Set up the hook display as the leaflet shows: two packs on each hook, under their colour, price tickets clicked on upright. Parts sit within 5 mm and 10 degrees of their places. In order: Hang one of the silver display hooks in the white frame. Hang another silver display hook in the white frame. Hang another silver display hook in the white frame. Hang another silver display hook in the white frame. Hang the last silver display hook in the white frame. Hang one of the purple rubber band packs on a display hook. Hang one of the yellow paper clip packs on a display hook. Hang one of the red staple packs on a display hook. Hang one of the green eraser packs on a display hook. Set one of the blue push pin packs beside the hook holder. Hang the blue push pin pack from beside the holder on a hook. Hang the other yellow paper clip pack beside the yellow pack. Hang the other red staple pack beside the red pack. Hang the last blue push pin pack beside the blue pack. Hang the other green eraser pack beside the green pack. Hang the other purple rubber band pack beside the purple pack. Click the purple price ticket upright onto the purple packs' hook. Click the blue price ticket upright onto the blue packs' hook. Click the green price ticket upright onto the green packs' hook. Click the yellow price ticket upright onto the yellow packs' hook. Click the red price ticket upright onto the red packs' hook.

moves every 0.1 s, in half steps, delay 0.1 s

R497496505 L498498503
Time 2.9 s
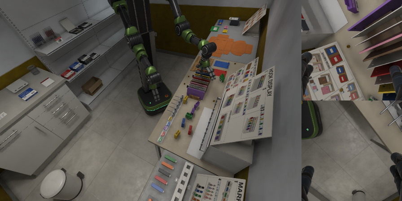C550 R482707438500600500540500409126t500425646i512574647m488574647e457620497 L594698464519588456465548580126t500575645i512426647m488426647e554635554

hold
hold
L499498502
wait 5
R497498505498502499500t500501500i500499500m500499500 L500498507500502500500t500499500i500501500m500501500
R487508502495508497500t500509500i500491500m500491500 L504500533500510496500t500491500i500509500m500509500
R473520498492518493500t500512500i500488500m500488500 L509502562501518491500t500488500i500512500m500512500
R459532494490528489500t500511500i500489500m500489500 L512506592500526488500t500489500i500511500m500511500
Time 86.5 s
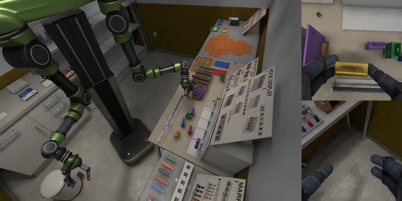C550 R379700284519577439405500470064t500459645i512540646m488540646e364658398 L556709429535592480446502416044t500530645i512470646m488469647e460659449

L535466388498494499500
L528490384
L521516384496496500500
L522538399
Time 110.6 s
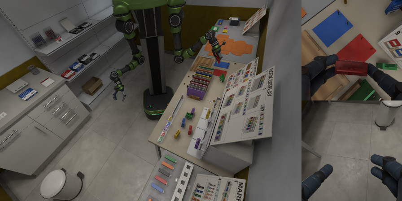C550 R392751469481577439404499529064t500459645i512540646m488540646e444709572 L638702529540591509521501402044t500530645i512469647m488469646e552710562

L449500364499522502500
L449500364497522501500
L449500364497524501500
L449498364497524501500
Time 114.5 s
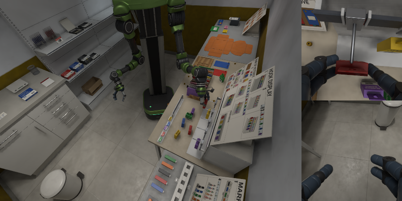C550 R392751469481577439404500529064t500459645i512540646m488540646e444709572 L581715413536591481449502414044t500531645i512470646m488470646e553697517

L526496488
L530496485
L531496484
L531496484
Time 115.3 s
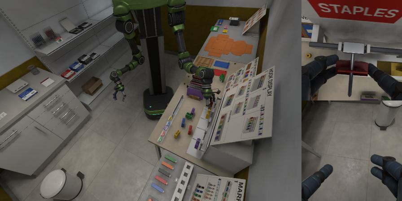C550 R392751469481577439404500529064t500459645i512540646m488540646e444709572 L590715408536591481450502414044t500531645i512470646m488470646e557693512

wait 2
Lt500488497i500510498m500510498
Lt500496499i500504499m500503499
Lt500501500i500499500m500499500
Lt500502500i500498500m500498500
Lt500503500i500497500m500497500
Lt500504500i500496500m500496500
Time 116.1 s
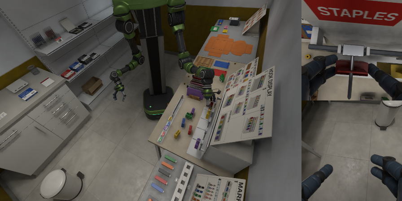C550 R392751469481577439404500529064t500459645i512540646m488540646e444709572 L591715407536591481450502414048t500533645i512468646m488468646e557693512

Lt500508500i500492500m500492500
Li500494500m500494500
hold
Li500498500
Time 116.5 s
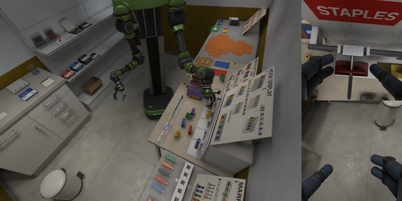C550 R392751469481577439404500529064t500459645i512540646m488540646e444709572 L591715407536591481450502414062t500540645i512461646m488461646e557693512

L498496503
L487490511
L470484519
L445472532
L430462546500498500500
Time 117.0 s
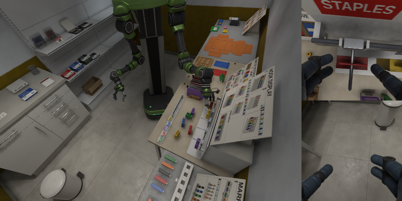C550 R392751469481577439404500529064t500459645i512540646m488540646e444709572 L588714409536591481449502414064t500541645i512460646m488461646e556693513

L432446566500494500500
L447434583502490501500
L479424597502484501500
L509422604502480501500
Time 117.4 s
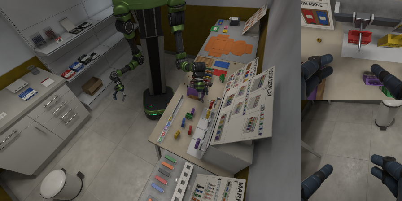C550 R392751469481577439404500529064t500459645i512540646m488540646e444709572 L577705420537591482452502412064t500541645i512460646m488461646e551697518

L538428607500476500500
L555440610500474500500
L566456610500472500500
L575468611502472501500
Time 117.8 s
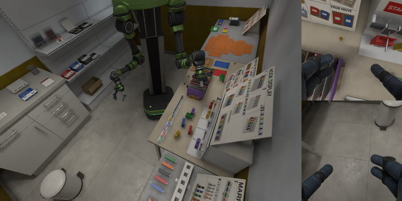C550 R392751469481577439404500529064t500459645i512540646m488540646e444709572 L583694438539591486464501407064t500541645i512460646m488461646e552700523

L580482612502472501500
L582492611502470501500
L585502610501470498500
L586510608501470498500
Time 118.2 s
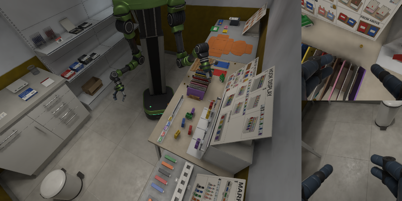C550 R392751469481577439404500529064t500459645i512540646m488540646e444709572 L596691456540592493480501402064t500541645i512460646m488461646e555703530

L586520606501472498500
L585528603500472500500
L584538600500474500500
L585546596500474500500
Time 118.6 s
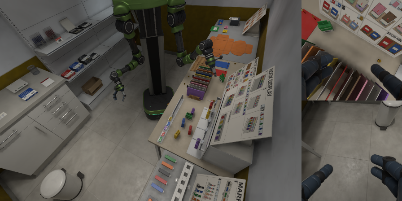C550 R392751469481577439404500529064t500459645i512540646m488540646e444709572 L611694474540591499496500400064t500541645i512460646m488461646e557706540

L583554588501476498500
L582560578501476498500
L577568566501478498500
L575572555501480498500
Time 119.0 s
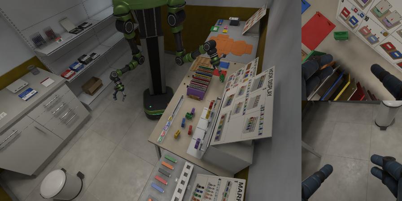C550 R392751469481577439404500529064t500459645i512540646m488540646e444709572 L626704488540592505511501401064t500541645i512460646m488461646e556708549

L571572545499484497500
L565568539498486499500
L553554532498488499500
L539540524
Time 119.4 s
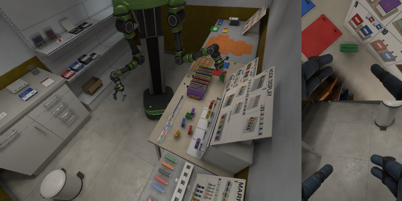C550 R392751469481577439404500529064t500459645i512540646m488540646e443709572 L638716495539592508520500402064t500541645i512460646m488461646e555709554

L521522515501494498500
L509510508
hold
hold
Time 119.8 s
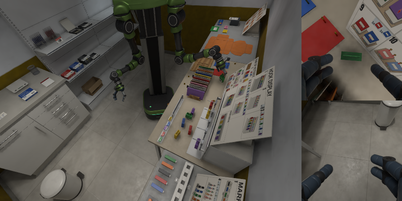C550 R392751469481577439404500529064t500459645i512540646m488540646e443709572 L642720498539591510524501403064t500541645i512460646m488461646e555709555

hold
L501518503t500498500i500501500m500501500
L504536505498500499500t500492500i500506500m500506500
L506546506t500497500i500502500m500502500
L508540507t500491499i500507499m500507499
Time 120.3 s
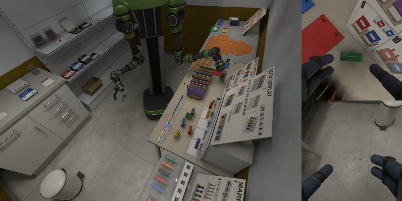C550 R392751469481577439404500529064t500459645i512540646m488540646e444709572 L642724498540591510524500403057t500537645i512463646m488463646e554709556

L510534506t500501500i500499500m500499500
L513530506i500499500
L513530506t500504501
L511530505
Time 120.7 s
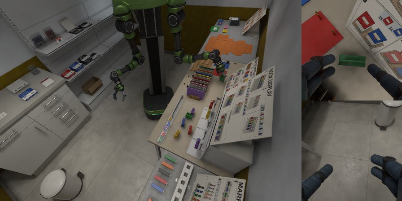C550 R392751469481577439404500529064t500459645i512540646m488540646e444709572 L644730499540591510524500403056t500536645i512464646m488464646e552710557

L511528505
L510522503
L507514504
hold
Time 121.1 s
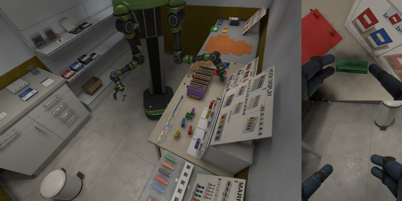C550 R392751469481577439404500529064t500459645i512540646m488540646e444709572 L646735499540591510524500403058t500538646i512463646m488463646e552710558

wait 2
Lt500496500i500504500m500504500
Lt500495500i500505500m500505500
Lt500495500
Lt500495500i500505500m500505500
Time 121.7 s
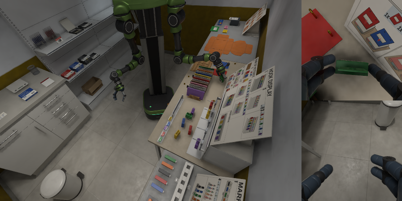C550 R392751469481577439404500529064t500459645i512540646m488540646e444709572 L646735499540591510524500403053t500535646i512465646m488465646e552710558

Lt500495500i500504500m500505500
Lt500499500i500505500m500501500
Lt500494498i500504499m500504499
Lt500488496i500508498m500508498
L499496502t500482494i500512497m500513497
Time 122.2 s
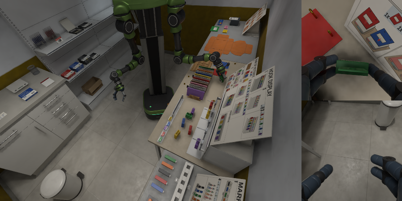C550 R392751469481577439404500529064t500459645i512540646m488540646e444709572 L646735499540591510524500403046t500532645i512469646m488469646e552710558

L499482502t500484496
L497464501i500513497m500514497
L491438499500502500500
L480418495500504500500
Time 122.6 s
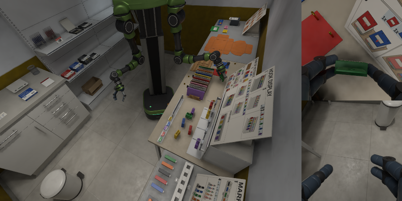C550 R392751469481577439404500529064t500459645i512540646m488540646e444709572 L646732499540591510524500403044t500530644i512469646m488469646e553710557

L459402487500506500500
L437398476499508502500
L420398470499510502500
L412400468499512502500
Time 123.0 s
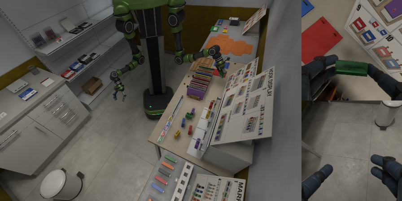C550 R392751469481577439404499529064t500459645i512540646m488540646e444709572 L639716496540591508520500402044t500530645i512469646m488469646e554709555

L411404462500514500500
L409408457500514500500
L409414445501514503500
L410420436501514503500
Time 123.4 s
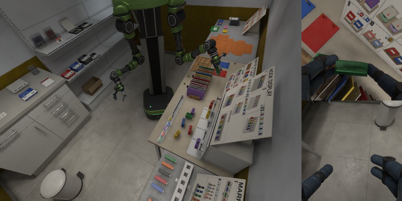C550 R392751469481577439404499529064t500459645i512540646m488540646e444709572 L624700489541591505512500401044t500530645i512469646m488469646e555709551

L412428425501516503500
L414436418500518500500
L416444411500518500500
L414450406499518502500
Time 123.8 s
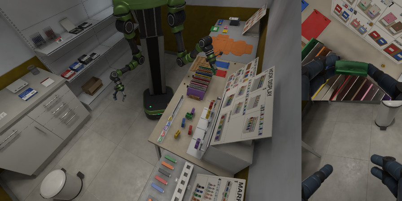C550 R392751469481577439404499529064t500459645i512540646m488540646e444709572 L609689476541591501503500400044t500530645i512469646m488469646e558706540

L416456403499518502500
L416462400499518502500
L417470398500520500500
L418476396499520502500
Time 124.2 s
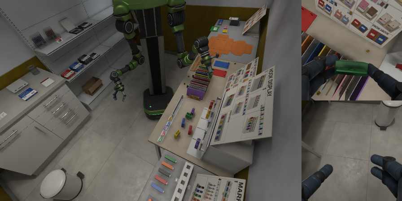C550 R392751469481577439404499529064t500459645i512540646m488540646e444709572 L595682460540591497492500400044t500530645i512469646m488469646e557701527

L419484395499520502500
L419488395499518502500
L419496395498518499500
L420502393498518499500
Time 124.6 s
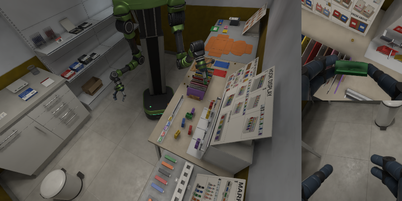C550 R392751469481577439404500529064t500459645i512540646m488540646e444709572 L581679441539592493481501402044t500530645i512469646m488469646e553696516

L421510391497520501500
L423516392497520501500
L427524393497520501500
L432532393497520501500
